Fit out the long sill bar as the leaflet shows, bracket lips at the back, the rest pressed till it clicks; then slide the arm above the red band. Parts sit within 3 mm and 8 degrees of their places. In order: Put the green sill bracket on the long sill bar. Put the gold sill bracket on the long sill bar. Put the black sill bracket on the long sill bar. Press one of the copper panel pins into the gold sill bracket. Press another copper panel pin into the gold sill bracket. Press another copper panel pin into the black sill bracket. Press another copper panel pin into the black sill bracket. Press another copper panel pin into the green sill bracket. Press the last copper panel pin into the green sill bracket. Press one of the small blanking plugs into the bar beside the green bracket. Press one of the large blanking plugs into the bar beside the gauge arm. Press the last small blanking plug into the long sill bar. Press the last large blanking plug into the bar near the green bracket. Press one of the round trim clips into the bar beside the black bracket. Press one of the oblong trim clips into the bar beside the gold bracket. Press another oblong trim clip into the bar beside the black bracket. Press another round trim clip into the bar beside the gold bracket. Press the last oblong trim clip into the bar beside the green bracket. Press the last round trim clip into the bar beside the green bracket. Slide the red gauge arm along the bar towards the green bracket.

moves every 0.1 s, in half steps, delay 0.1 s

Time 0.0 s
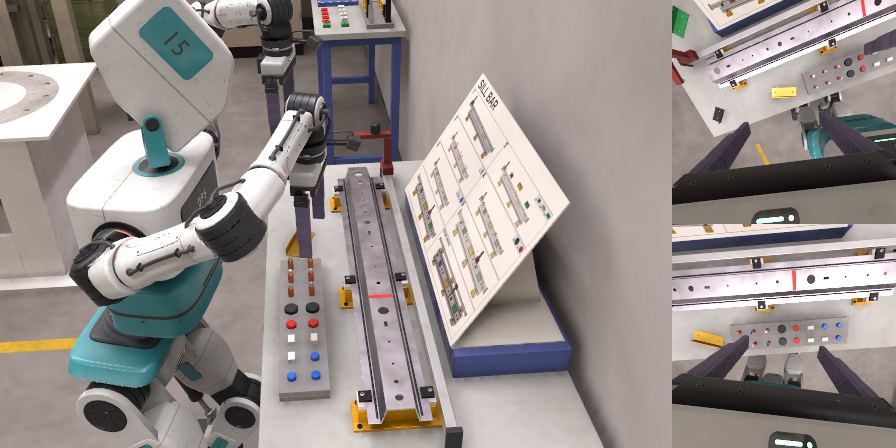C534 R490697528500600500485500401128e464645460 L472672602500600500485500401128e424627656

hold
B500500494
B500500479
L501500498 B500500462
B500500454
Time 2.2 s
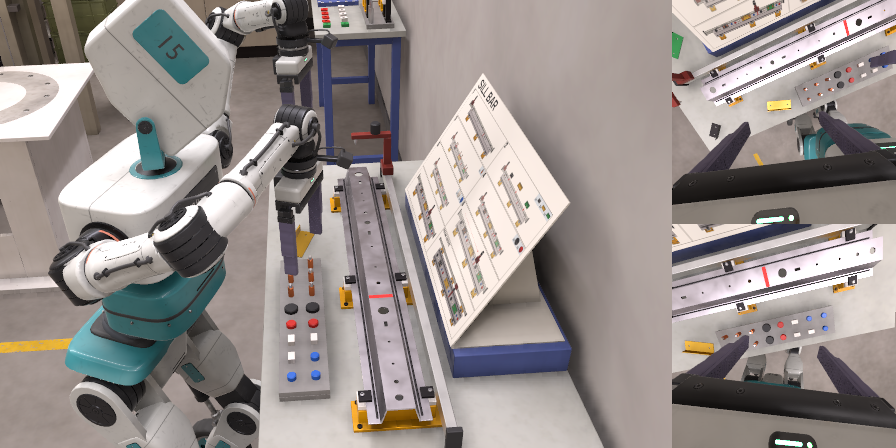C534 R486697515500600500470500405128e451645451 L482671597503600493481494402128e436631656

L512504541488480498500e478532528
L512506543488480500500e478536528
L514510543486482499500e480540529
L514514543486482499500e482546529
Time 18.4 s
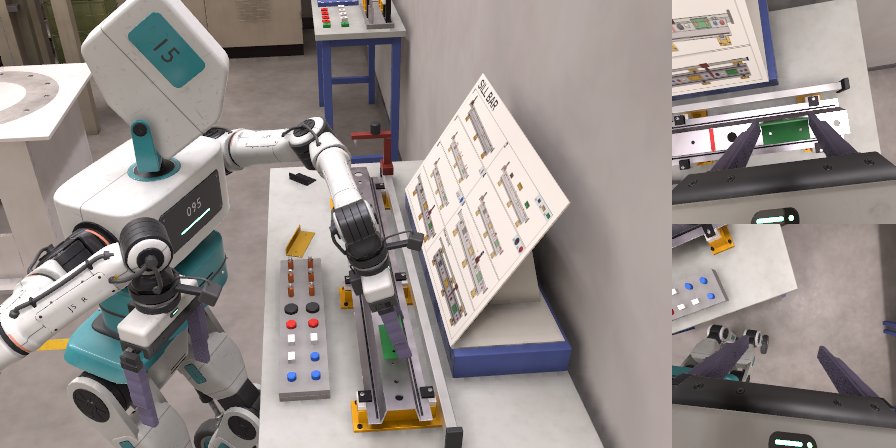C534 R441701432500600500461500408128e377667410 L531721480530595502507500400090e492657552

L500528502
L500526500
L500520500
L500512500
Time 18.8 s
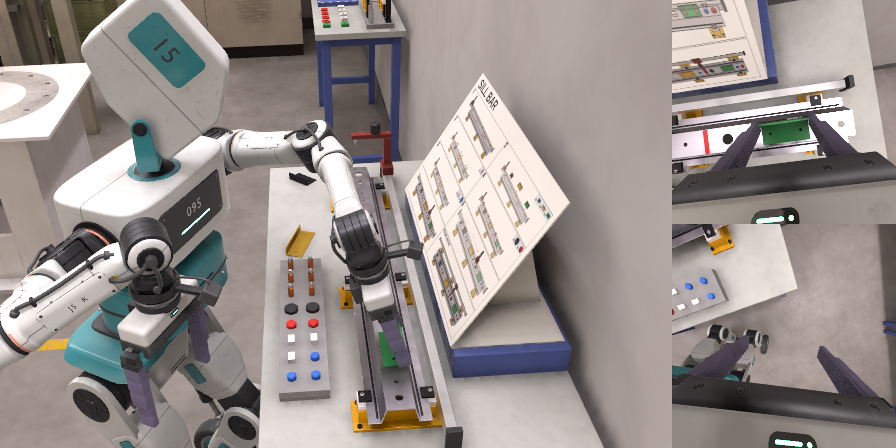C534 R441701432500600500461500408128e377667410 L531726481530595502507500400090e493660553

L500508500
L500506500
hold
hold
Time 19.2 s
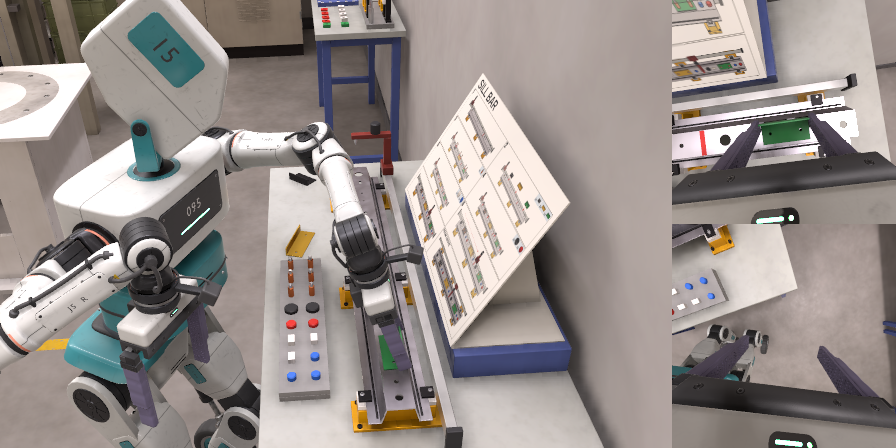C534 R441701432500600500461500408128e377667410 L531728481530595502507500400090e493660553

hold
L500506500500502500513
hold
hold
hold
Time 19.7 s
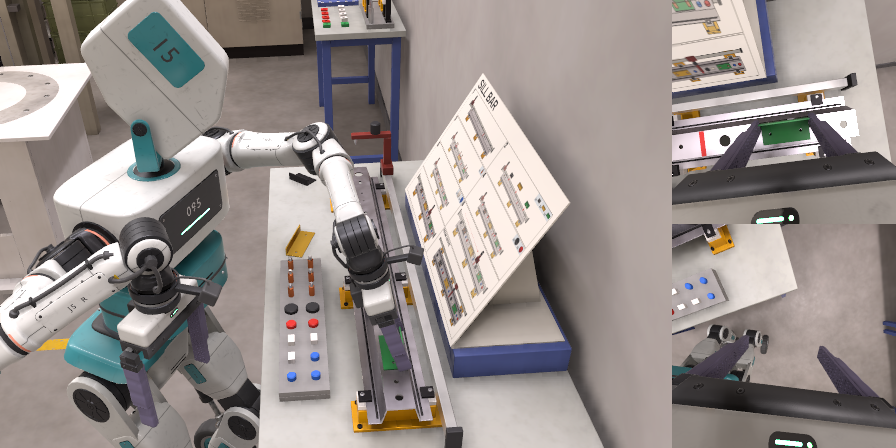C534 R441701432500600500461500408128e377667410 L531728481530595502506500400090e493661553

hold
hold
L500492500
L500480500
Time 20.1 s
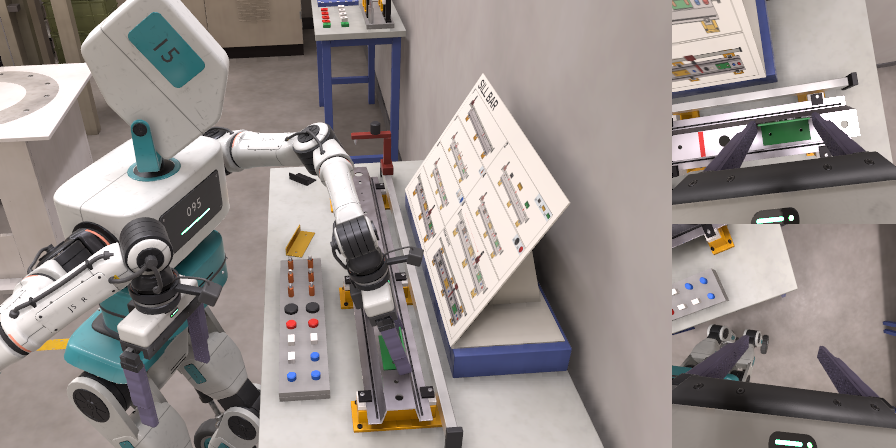C534 R441701432500600500460500408128e377667410 L531729481530595502506500400103e494661553

L499466506500502500500
L500454518500506504500
L505448539501512508500
L509450563503516512500
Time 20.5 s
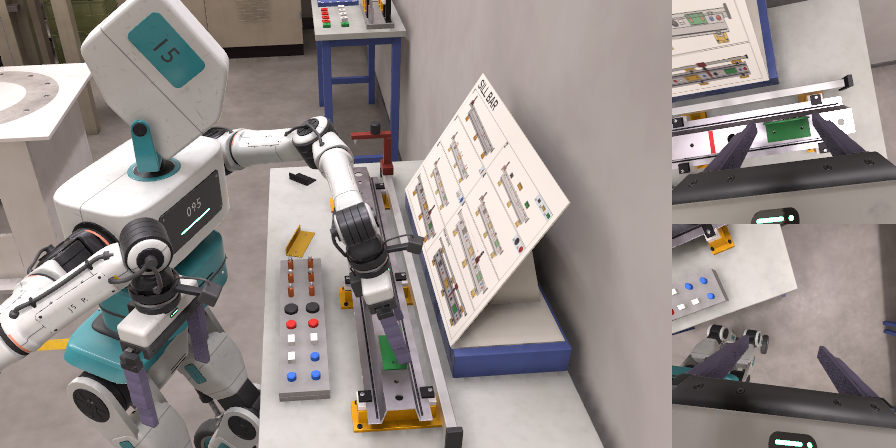C534 R441701432500600500461500408128e377667410 L531722482529596501504500400103e494657555

L511454583503520514500
L512454593503522516500
L512456597505524516500
L514458598505524516500e515484582
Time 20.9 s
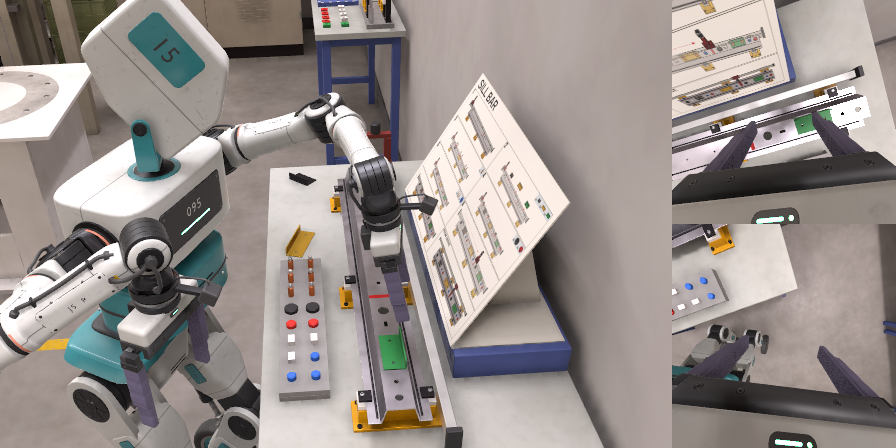C534 R441701432500600500461500408128e377667410 L533711499520598498489501401103e500652573

L513462600505522516500e509488577
L513466600505522516500e508496569
L512472591505522514500e505500561
L509480579505518512500
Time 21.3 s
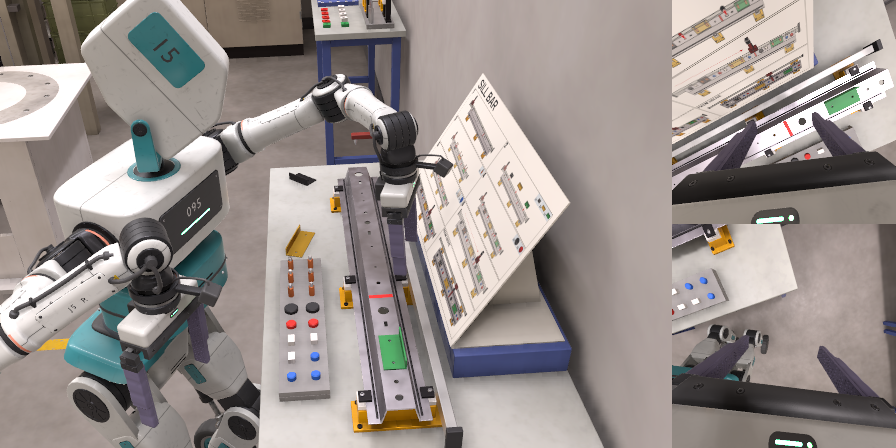C534 R441701432500600500461500408128e377667410 L536702521508600498471500404103e503649591

L505492557503512510500
L505506533501506506500
L503512516502504502500
hold
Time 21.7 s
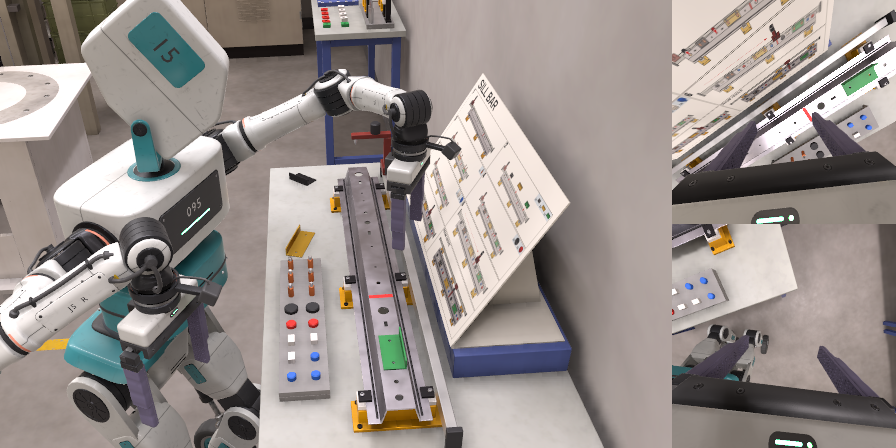C534 R441701432500600500461500408128e377667410 L537700534500600499461499408103e503651600

hold
hold
B500500503
B499500511
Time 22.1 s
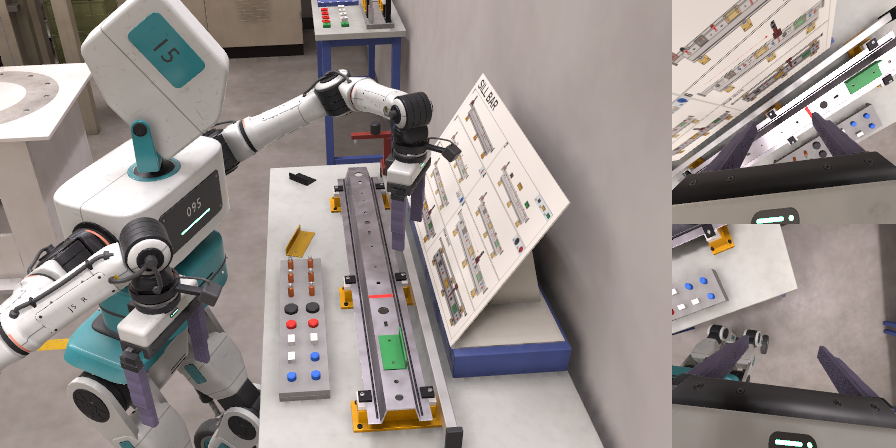C534 R441701432500600500461500408128e377667410 L537701535500600500460500408103e503651600

B498500522
R502500502 L502500502 B498500534
B497500545
B496500554
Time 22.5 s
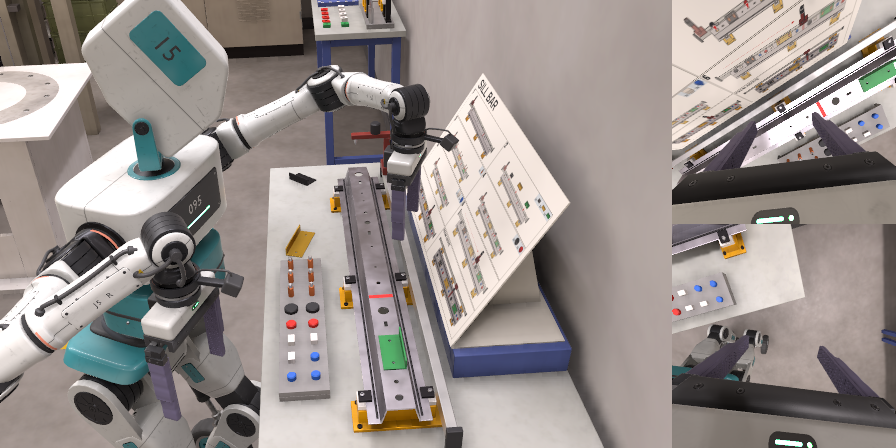C534 R449701436500600500468500405128e385667409 L537701547500600500468500405103e499651607

L500500502500498500500 B495500561
B495499568
R502500501 L499500502 B495499573
R502500501 B495500575
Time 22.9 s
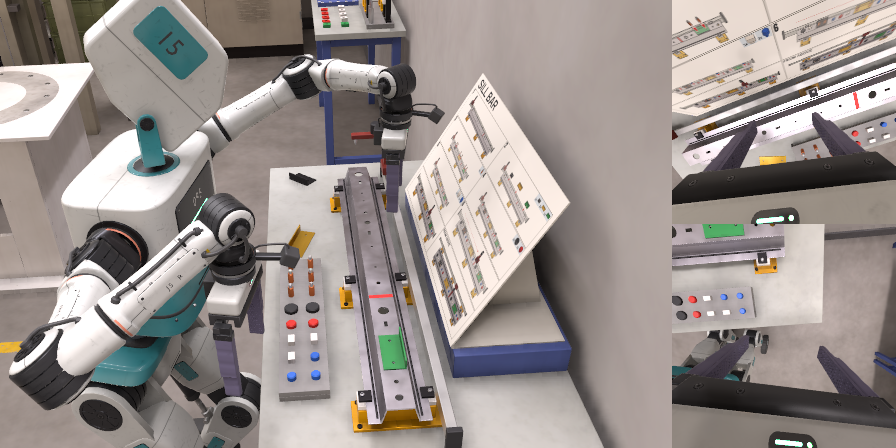C534 R468701449500600500487500401128e409667410 L532701575500600500488500401103e484651625

B495500575
B494500574
B494500572
B495499567
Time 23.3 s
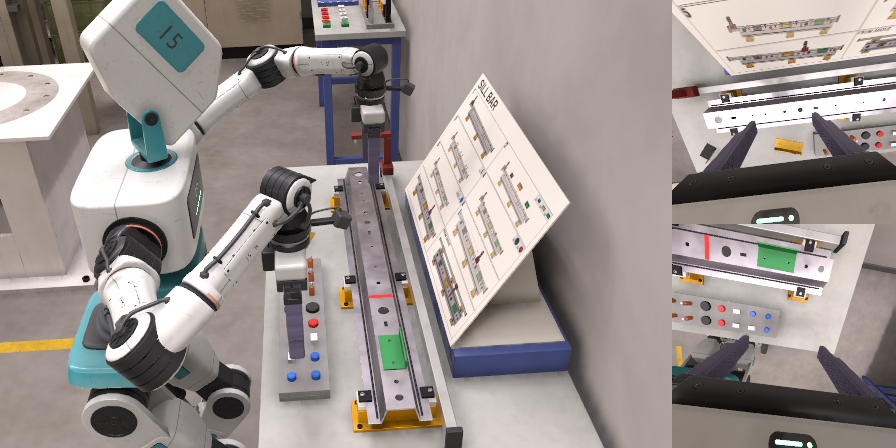C534 R486701469500600500511500401128e438667417 L519701606500600500511500401103e461651644

B496499560
B497500552
B497500543
L500500500 B497500532
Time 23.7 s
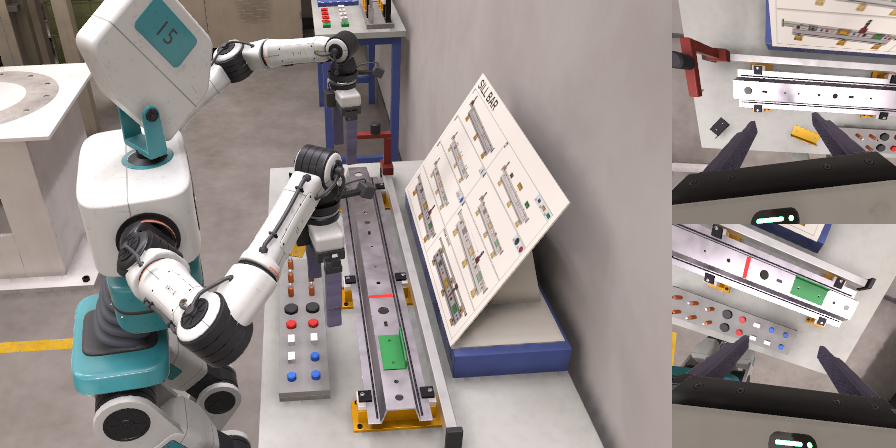C534 R497701486500600500528500404128e460667427 L505701627500600500529500404103e439651655

R499500499 L500500497 B498500521
B500500510
R500500497 L503500497
hold
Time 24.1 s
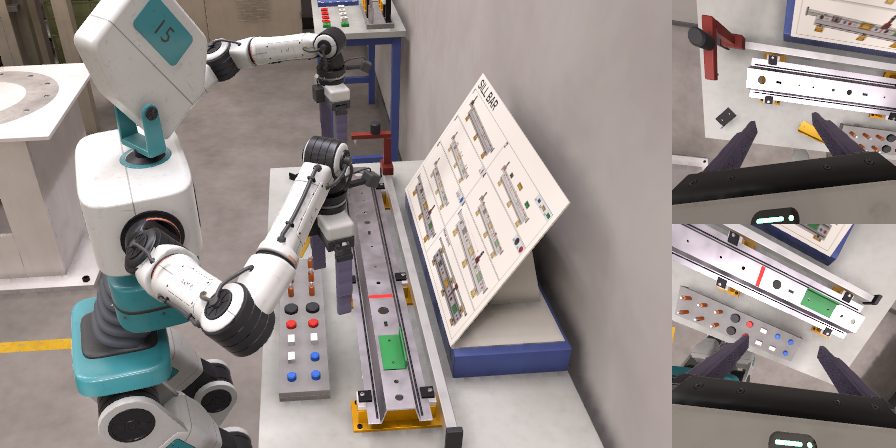C534 R499701492500600500534500406128e468667432 L500701633500600500534500406103e430651658

L499500499500502500500
hold
hold
hold
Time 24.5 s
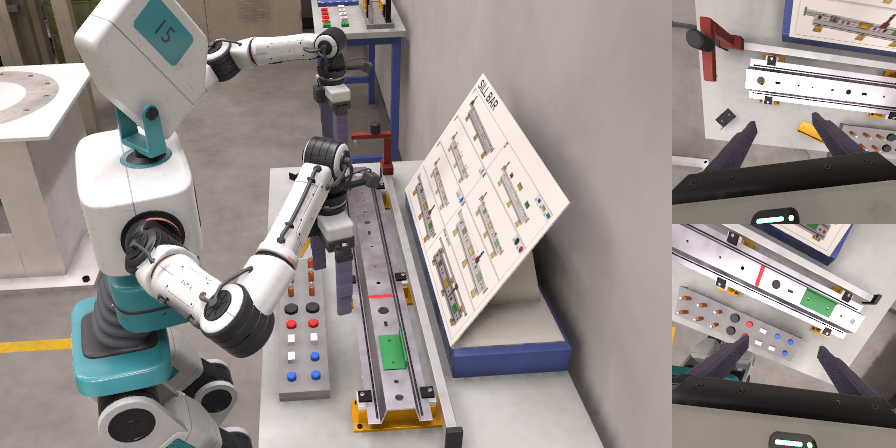C534 R499701491500600500533500406128e467667432 L500701633500600500533500406103e431651658

R497504511500494500500 L488498505
R493508525500488500500 L474498510
R491510541500478500500 L458496519
R489514550500468500500 L444494524
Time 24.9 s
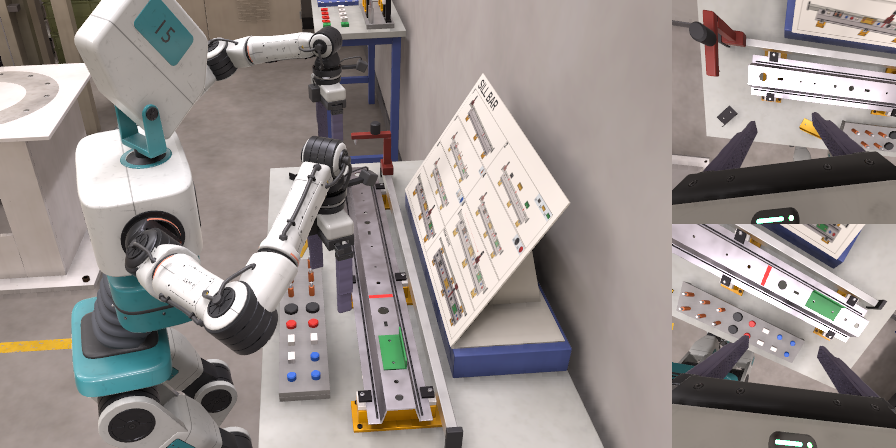C534 R498702495500600500540500408128e468666433 L496701634500600500533500406103e428651660

R486518562500460500500 L426494532
R485520570500454500500 L413492538
R484522574500452500500 L407492541
R482522576503450500500e533480546 L406492539
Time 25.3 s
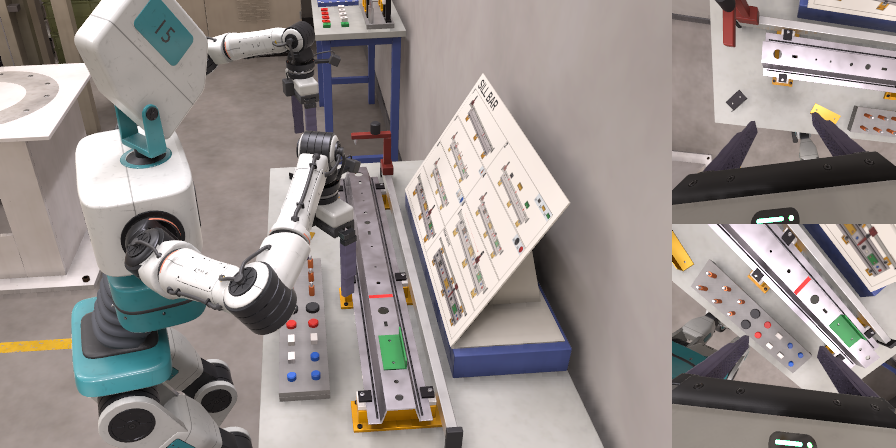C534 R495706509500600499567499426128e475663440 L479699642501600500533500406103e415652670

R484522574503450500500 L403494539
R484522574501452499500 L403494539e416520530
R482522576500452500500 L407496541e417524524
R484522574501450501500 L410500538e425530519
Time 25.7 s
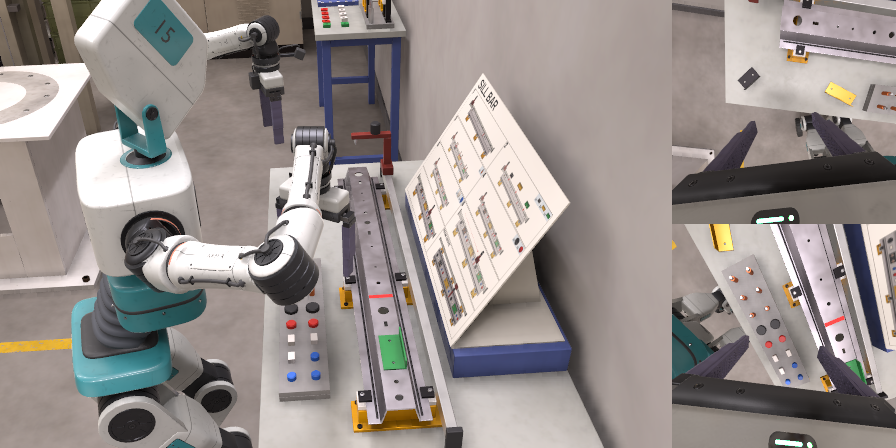C534 R491711526500600499590500456128e483659451 L458698650501600500533500406103e395657678

R485522576503450500500 L423504532
R485522576501452499500 L439508525
R484524574501452499500 L461514516
R484524574501452501500e523502571 L481516509
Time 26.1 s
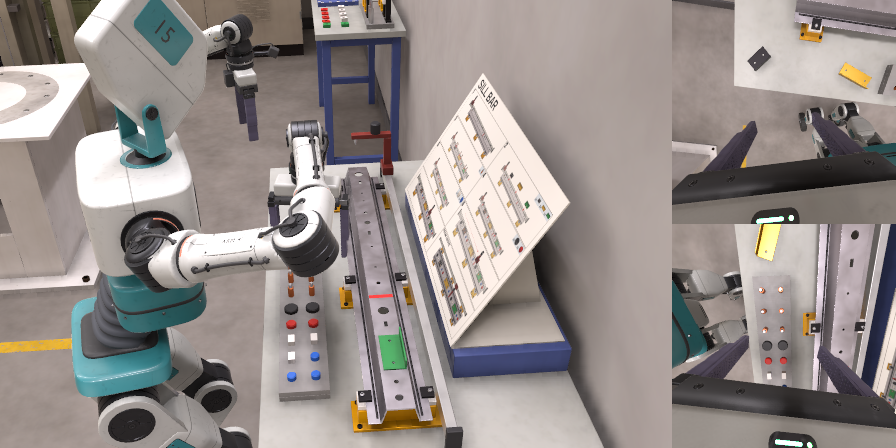C534 R487717543500600499600500493128e491658467 L442699657501600500533500406103e380664682

R484522574501452501500e519500572 L494510503
R484522574501452499500
R484524574501450499500
R484524574501450499500
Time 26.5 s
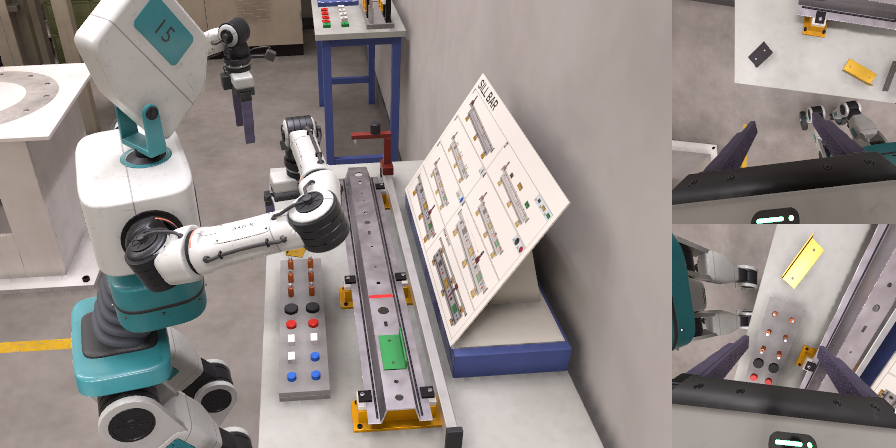C534 R483722559500600499595500531128e495659484 L441701657500600500533500406103e378666682

R484524574503452500500
R484524574503452500500
R484524574500452500500e495512575
R484526574500452500500e491512573
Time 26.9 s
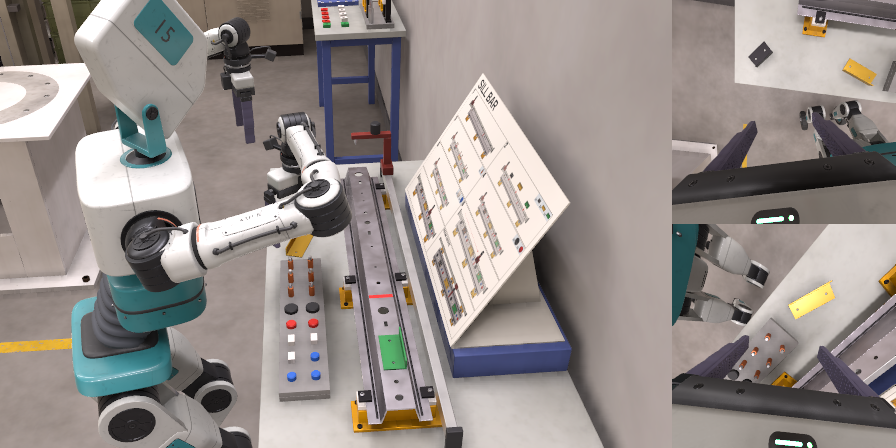C534 R480727576500600500576501564128e497663501 L441701657500600500533500406103e378666682

R484526574501450499500e488516570
R484526571501452499500e487522566
R484526566503456500500e484518560
R487526560503460500500
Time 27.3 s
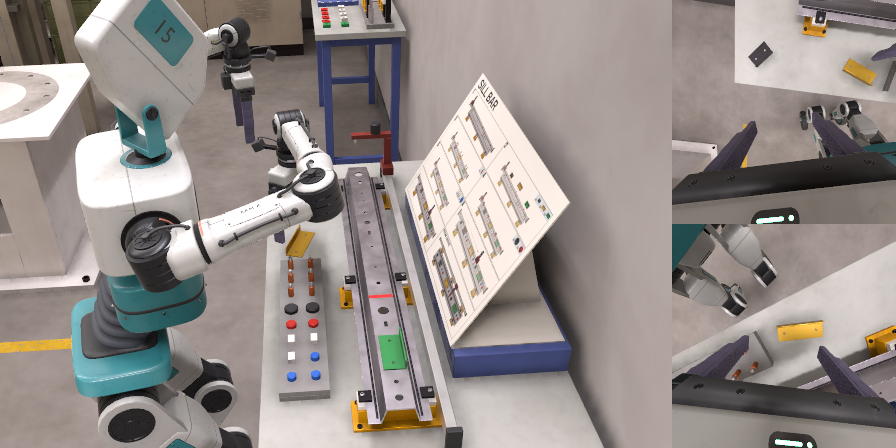C534 R476733592500600499547501588128e494666518 L441701657500600500533500406103e378666682

R491528546501468499500
R493526531501478499500
R498520515501488499500
R501514504
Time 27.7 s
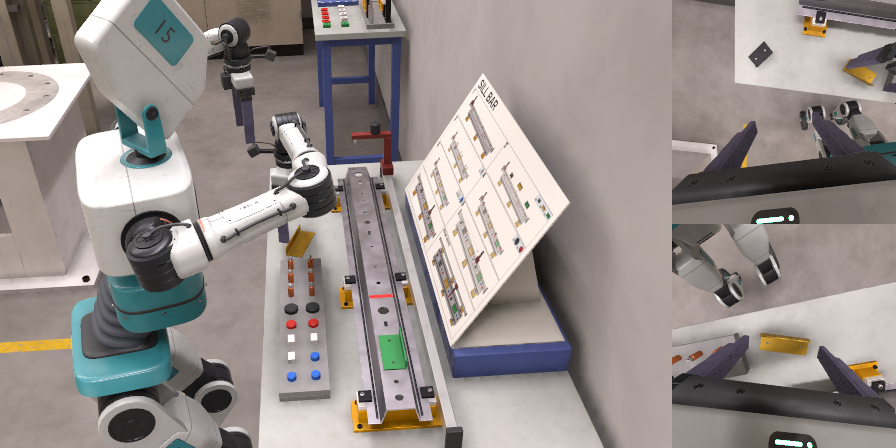C534 R474739601500600499527501596128e491670528 L441701657500600500533500406103e378666682

hold
hold
hold
R500508500
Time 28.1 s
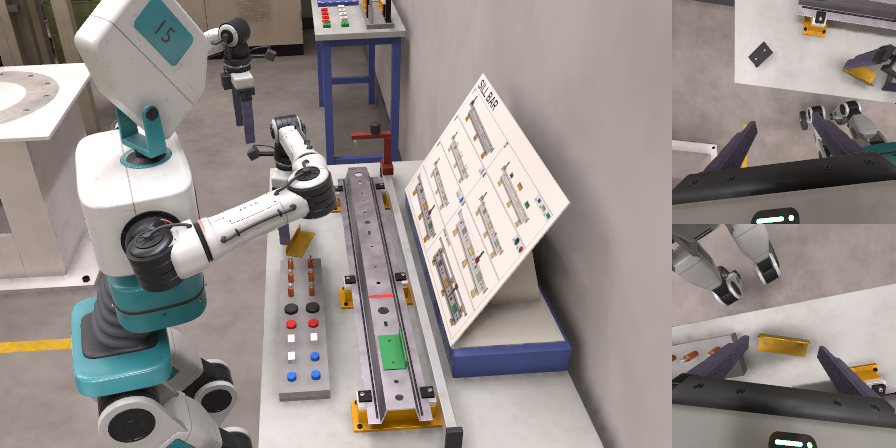C534 R474740601500600500526500596128e490671528 L441701657500600500533500406103e378666682

R501520501
R503532500501498501500
R500536500
R500532500500500500500
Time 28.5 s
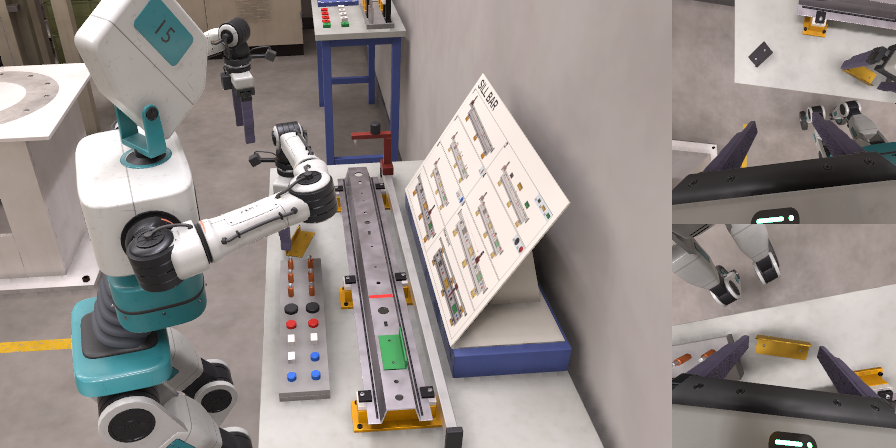C534 R474745601500600500526500597128e491674528 L441701657500600500533500406103e378666682

R500526500
R500518500
R500510500
R500504500
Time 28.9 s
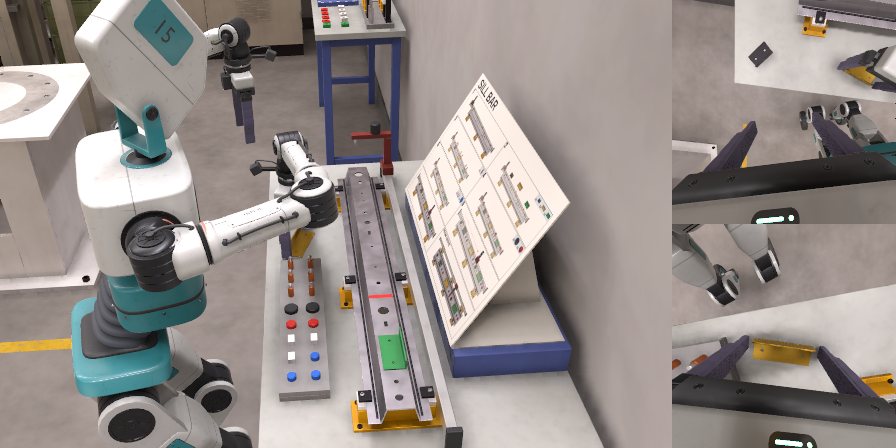C534 R474750601500600500526500597128e491677528 L441701657500600500533500406103e378666682

hold
hold
R500500500500500500460
R500500500500500500460
R500500500500500500460
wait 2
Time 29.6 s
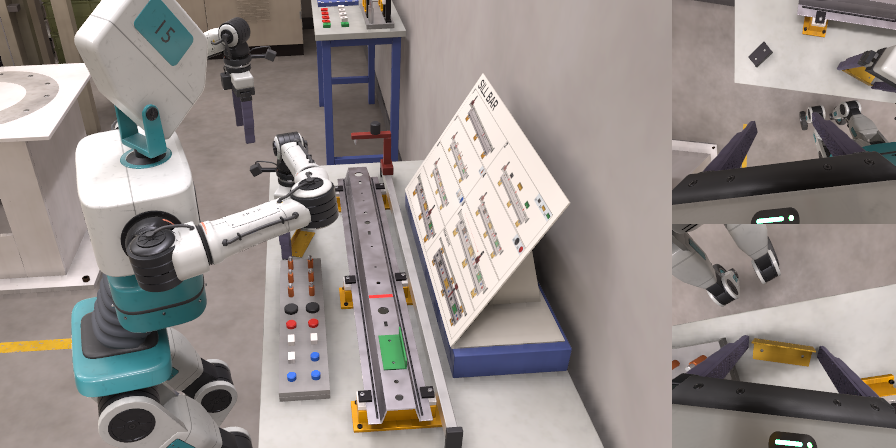C534 R474751601500600500526500597118e491677528 L441701657500600500533500406103e378666682

R500500500500500500460
R500498500500500500490
R500496500500500500490
R500492500500500500490
R500486500500504500500
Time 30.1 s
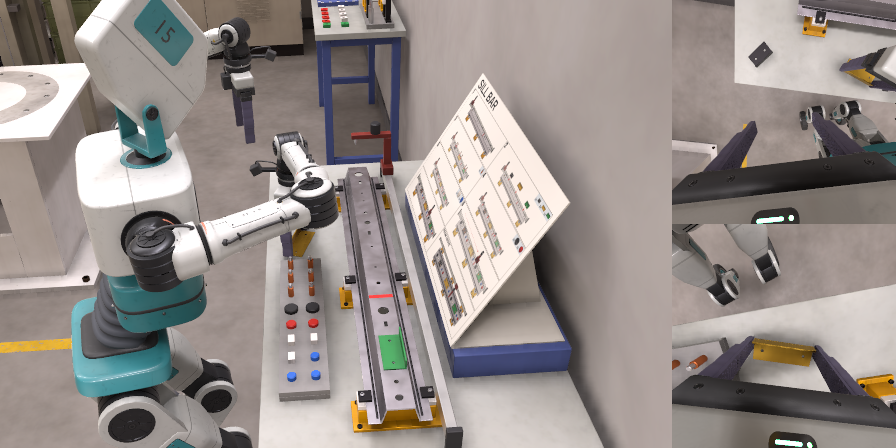C534 R474750601500600500526500597109e491677528 L441701657500600500533500406103e378666682

R501478499500512500500
R504466496500526500500
R509458492500538500500e500470492
R518454484500550500500e504468483
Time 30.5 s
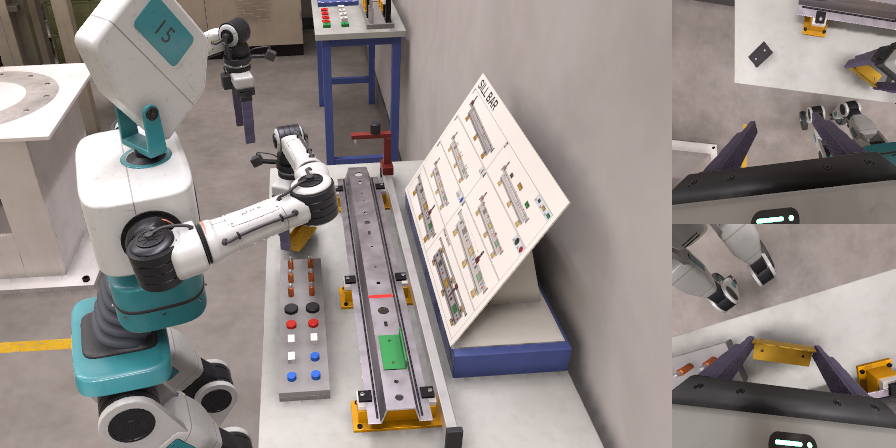C534 R475744601500600500540500592109e491675528 L441701657500600500533500406103e378666682

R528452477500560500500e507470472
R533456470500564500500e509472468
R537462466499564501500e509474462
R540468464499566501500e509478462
